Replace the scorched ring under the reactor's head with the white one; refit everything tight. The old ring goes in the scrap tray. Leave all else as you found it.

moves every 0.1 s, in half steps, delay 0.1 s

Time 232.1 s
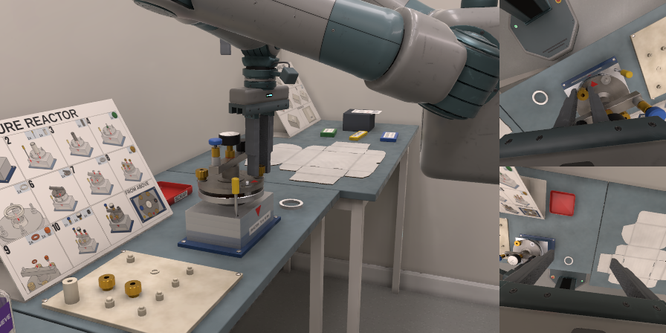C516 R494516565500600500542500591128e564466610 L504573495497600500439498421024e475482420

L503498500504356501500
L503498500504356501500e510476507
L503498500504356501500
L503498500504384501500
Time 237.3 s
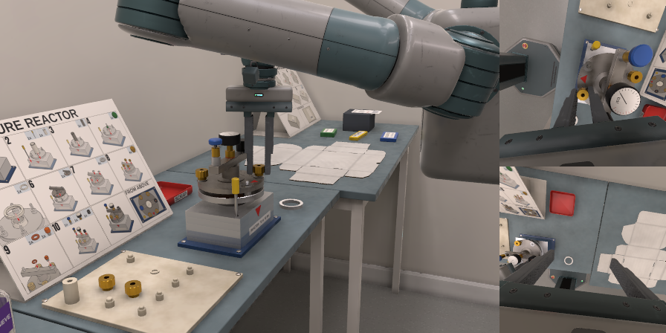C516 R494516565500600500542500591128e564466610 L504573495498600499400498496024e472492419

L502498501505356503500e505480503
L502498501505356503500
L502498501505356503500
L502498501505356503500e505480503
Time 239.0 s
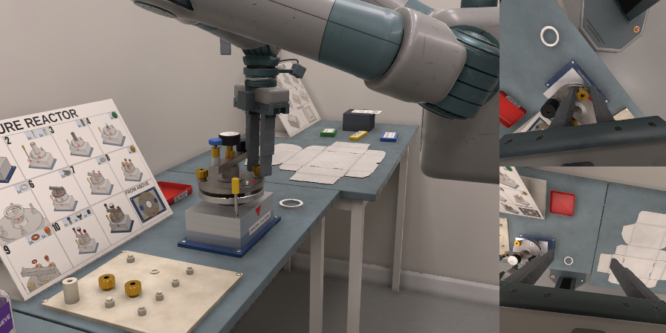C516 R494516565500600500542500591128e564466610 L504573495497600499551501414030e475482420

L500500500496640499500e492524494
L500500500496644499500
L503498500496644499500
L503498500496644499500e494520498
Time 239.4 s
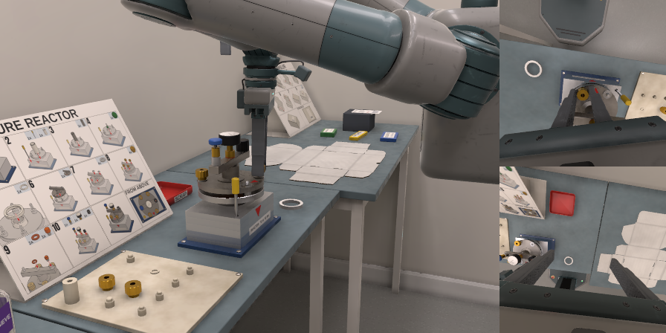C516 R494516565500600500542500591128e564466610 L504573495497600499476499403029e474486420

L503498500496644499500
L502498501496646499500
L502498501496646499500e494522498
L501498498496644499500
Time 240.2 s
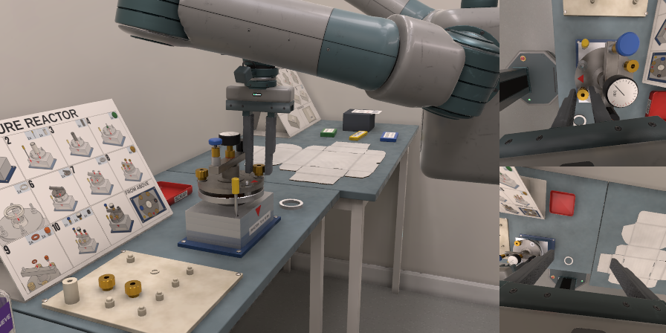C516 R494516565500600500542500591128e564466610 L504573495497600499407497537029e472492419

L501498498496644499500
L501498498496646499500
L503498500496646499500e498518503
L502500501494644501500
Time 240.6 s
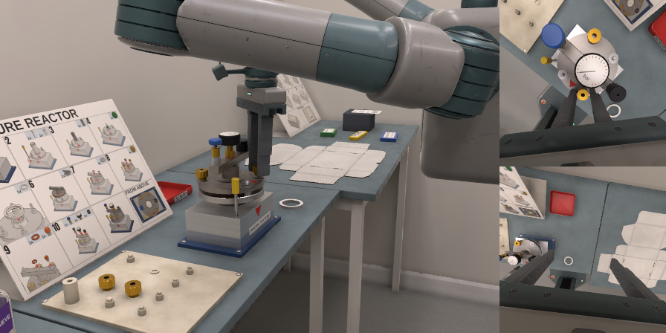C516 R494516565500600500542500591128e564466610 L504573495497600500468499595029e471496419

L502498501494644501500
L502498501494644501500e496516502
L503498500494644498500
L501500498494644498500
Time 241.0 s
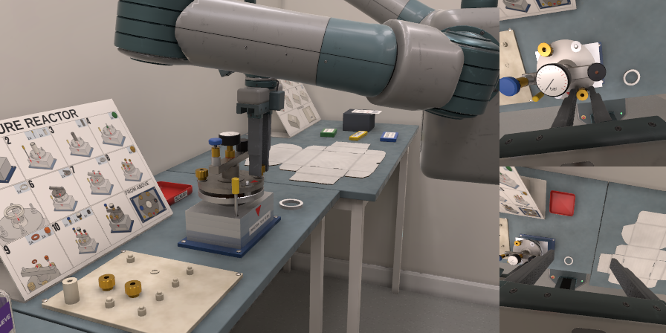C516 R494516565500600500542500591128e564466610 L504573495496600500550502586029e470498419

L501500498496644499500e499516502
L501498498496640499500
L503498500497568500500
L503498500502476501471
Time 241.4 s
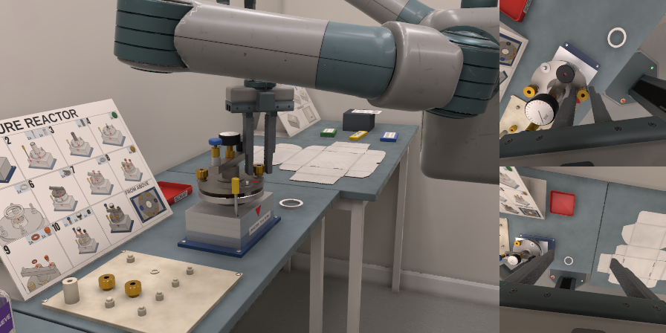C516 R494516565500600500542500591128e564466610 L504573495497600500598503520029e470501419

L503498500503400502500e502488501
L503498500504368501500
L503498500504358501500
L503498500504356501500e503484500
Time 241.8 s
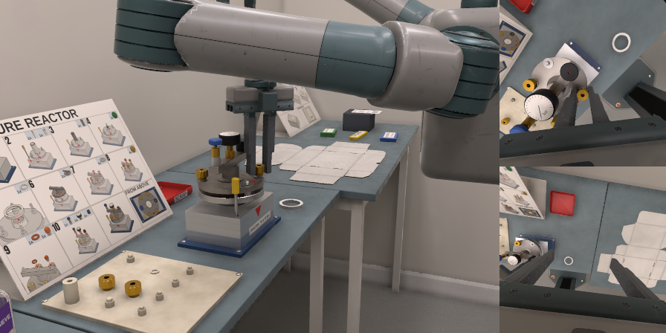C516 R494516565500600500542500591128e564466610 L504573495497600500586503550024e470500419

L503498500506354502500
L503498500506356502500
L503498500506356502500e503484500
L503498500504356501500
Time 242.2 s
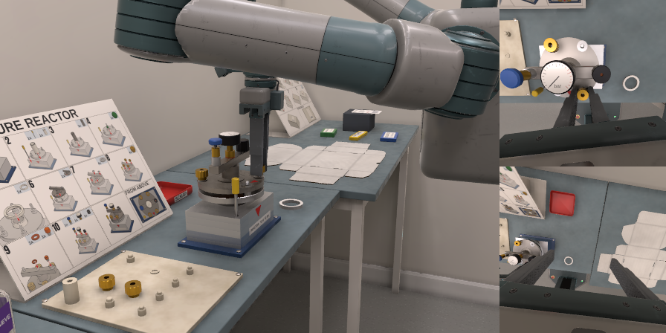C516 R494516565500600500542500591128e564466610 L504573495496600500519501598024e471497419

L503498500507354500500
L503498500507354500500e506486499
L503498500506356502500
L503498500506356502500
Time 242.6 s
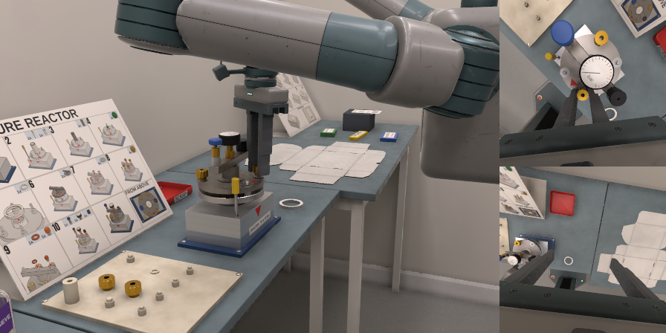C516 R494516565500600500542500591128e564466610 L504573495497600499438499579024e471494420

L503498500508356503500e505482496
L502498501508354503500
L502498501507354505500
L502498501505356503500e505480503
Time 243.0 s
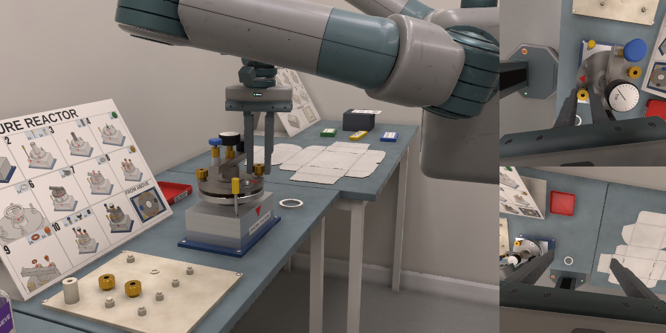C516 R494516565500600500542500591128e564466610 L504573495498600499400498505024e472491419

L502498501505356503500
L502498501505356503500
L503498500505356503500e507480505
L503498500505356503500
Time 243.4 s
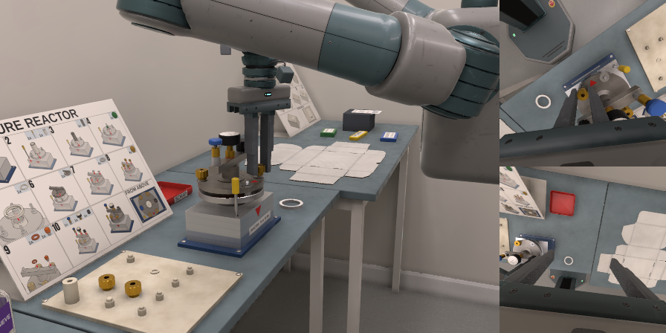C516 R494516565500600500542500591128e564466610 L504573495498600500431498428024e473488419

L503498500503354502500
L503498500504354501500e507478505
L503498500506356502500
L503498500506386502500
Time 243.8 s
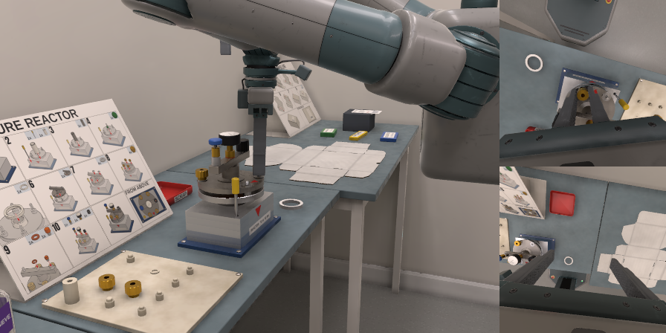C516 R494516565500600500542500591128e564466610 L504573495497600499509499400024e474484420

L503498500504430501500
hold
hold
hold
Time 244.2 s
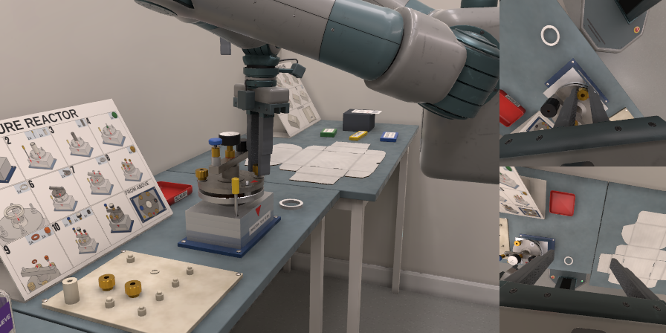C516 R494516565500600500542500591128e564466610 L504573495497600499557501418024e475482421

hold
L503498500500548500510
L503498500498596499505e495516497
L500498500497632500500
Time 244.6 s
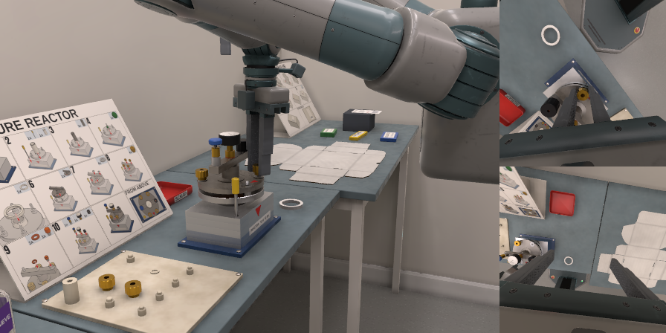C516 R494516565500600500542500591128e564466610 L504573495497600499553501415034e475482421

L500498500497640500500
L500498500496644499500e494520498
L503498500496644499500
L503498500496644499500
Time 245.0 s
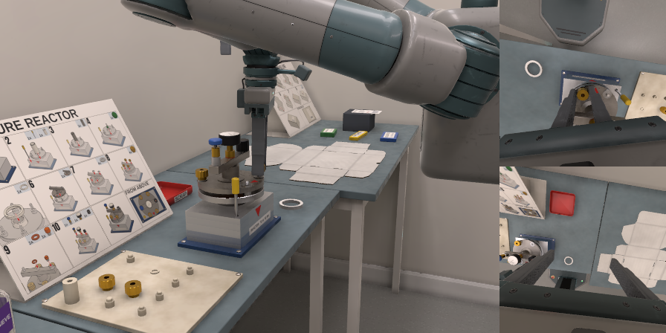C516 R494516565500600500542500591128e564466610 L504572495497600500486499401029e474486420

L503498500496644499500e492526497
L503500500496644499500
L502500501494646501500e493520503
L503500500496646499500
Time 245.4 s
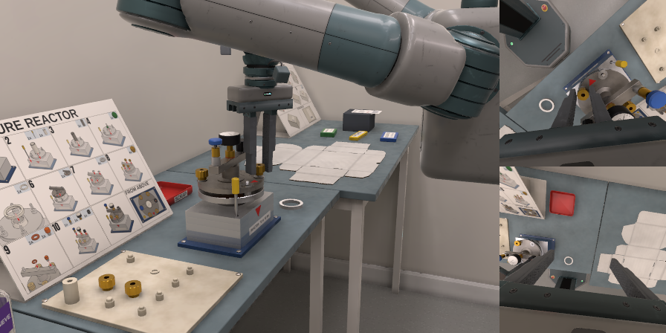C516 R494516565500600500542500591128e564466610 L504572495497600500411497454029e473489419

L503498500496644499500e496518499
L501498498496644499500
L501498498496644499500e497516500
L502498501496644499500
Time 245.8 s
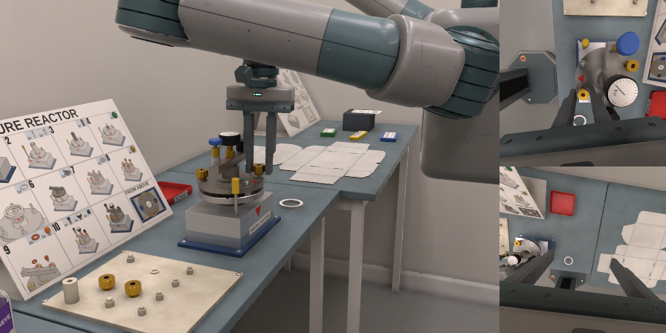C516 R494516565500600500542500591128e564466610 L504573495497600500404497527029e472492419

L503498500494644501500
L503498500494644501500e494520501
L501498498496646499500
L501500498496646499500e497520498
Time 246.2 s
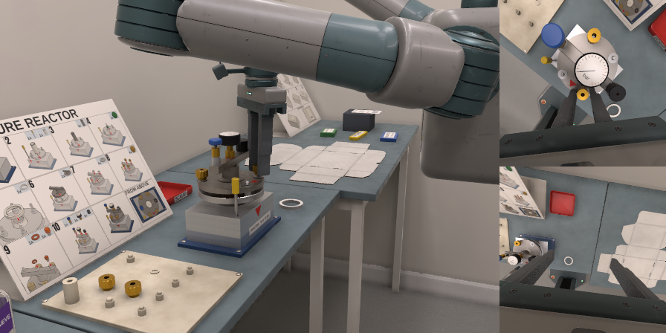C516 R494516565500600500542500591128e564466610 L504572495496600500467499595029e471495419

L501500498496644499500
L502498501494644501500e496514502
L502498501494644501500
L502498501494634501500
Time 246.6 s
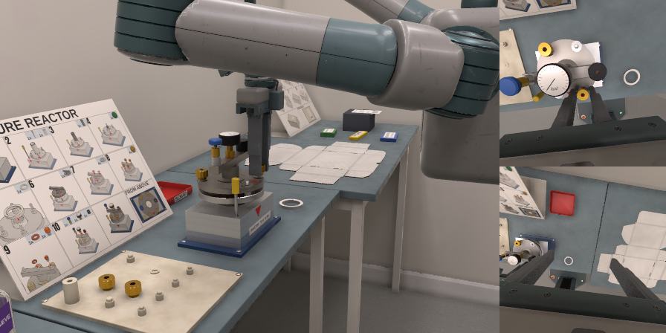C516 R494516565500600500542500591128e564466610 L504573495497600500550502587029e470498419

L503498500497558500500e499504502
L503498500500468500471
L503498500504396501500
L503498500504366501500e501488498
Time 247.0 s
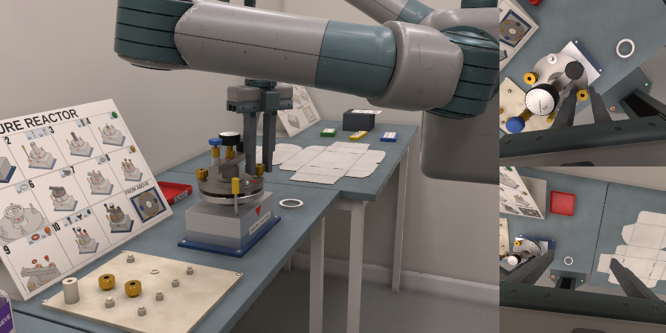C516 R494516565500600500542500591128e564466610 L504572495497600500582503557024e470499419

L503498500504356501500
L503496500504356501500e503482500
L503494500506356502500
L503494500506356502500e504482498
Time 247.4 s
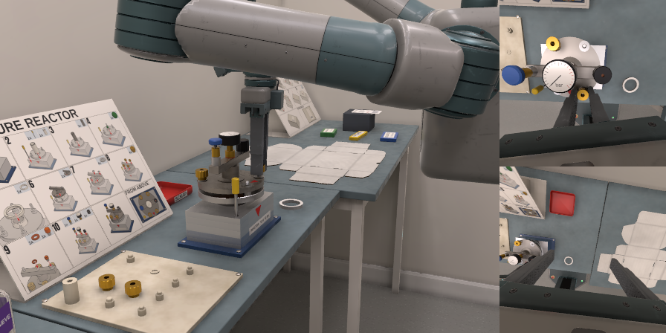C516 R494516565500600500542500591128e564466610 L504572495497600499515501599024e471497419

L503492500506354502500
L503490500506354502500e505478496
L503490500508356503500e506476495
L503490500508356503500e506476495
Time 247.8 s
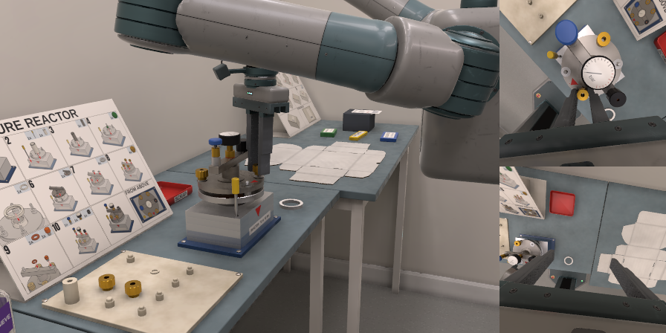C516 R494516565500600500542500591128e564466610 L504572495497600498435499576024e471494420

L502490501508356503500e507476497
L502490501508354503500e507478497
L502490501507356505500e506478499
L502490501507356505500e506480502
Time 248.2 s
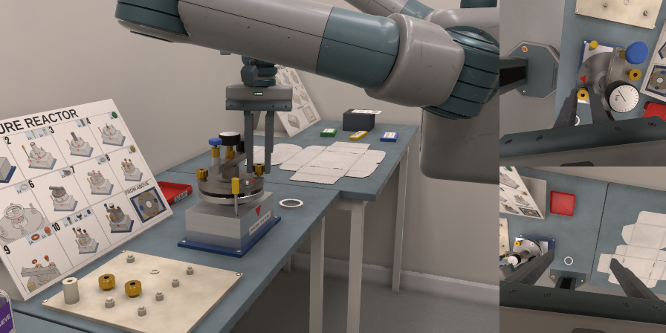C516 R494516565500600500542500591128e564466610 L504572495498600499400498501024e472490419

L502490501505356503500e506476502
L502490501505354503500e508474503
L502490501505354503500e508472503
L502490501505354503500e508474503
